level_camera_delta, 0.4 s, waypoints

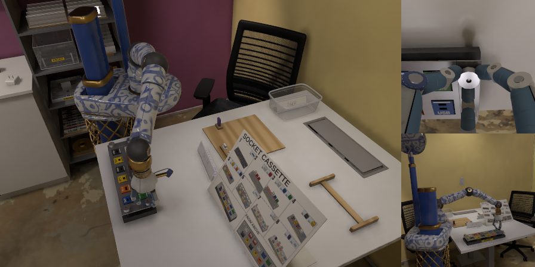R -207 897 696, -1 100 0, -18 0 -98, 19, tips 0 -17 146, 15 9 146, -15 9 146. Base. Camera 962, -1 64 77, 100 2 0

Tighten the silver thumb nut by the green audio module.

R502499501500548499485t500524485i470481476m531483476 B500500500
